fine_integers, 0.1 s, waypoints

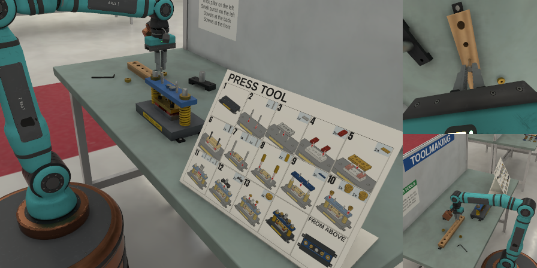R 525 -169 955, 0 0 -100, -92 40 0, 12. Base. Camera -568 -1053 1418, 74 47 -48, 54 -84 3
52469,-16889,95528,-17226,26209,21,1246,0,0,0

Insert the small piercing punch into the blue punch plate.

52449,-16936,97550,-17319,26251,-109,669,-8,-14,1
